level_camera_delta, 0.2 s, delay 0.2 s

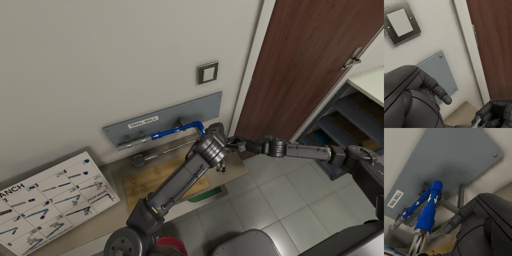R 136 658 378, -92 0 -39, -38 26 89, 20, tips 12 15 106, 13 59 105, 5 37 62, -8 34 56, -18 33 50. L 106 543 350, 37 91 20, 8 18 -98, 20, tips 12 -17 105, 12 -62 106, 5 -37 62, -8 -33 55, -18 -33 50. Base. Camera 826, -2 81 59, 100 2 0

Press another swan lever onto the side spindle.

R512499510502502498482t502519496i500499500m500500500r500500500l500500500 L449533474503523518503t500502500i500498500m500500500r500500500l500500500 B500500501
